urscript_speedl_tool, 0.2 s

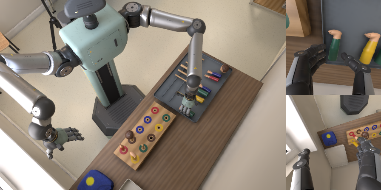R -404 992 249, 0 100 0, 77 0 64, 126, tips 0 -75 145, 23 74 147, 0 74 147, -23 74 147. L 201 1391 572, 4 99 -10, 62 5 78, 40, tips 0 30 145, 23 -28 146, 0 -28 146, -23 -28 146. Base. Camera 1454, -6 90 44, 100 6 0

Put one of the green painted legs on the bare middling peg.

speedl(in_tool([0.000, 0.000, 0.000, 0.00, 0.00, 0.00]), a=5) # right
rq_move(0) # right
set_thumb([0.000, 0.000, 0.000]) # right
set_index([0.000, 0.000, 0.000]) # right
set_middle([0.000, 0.000, 0.000]) # right
set_ring([0.000, 0.000, 0.000]) # right
speedl(in_tool([-0.007, 0.015, 0.012, -0.01, 0.00, -0.04]), a=5) # left
rq_move(173) # left
set_thumb([0.000, 0.000, 0.000]) # left
set_index([0.000, 0.000, 0.000]) # left
set_middle([0.000, 0.000, 0.000]) # left
set_ring([0.000, 0.000, 0.000]) # left
set_base([0.000, 0.000, 0.00])
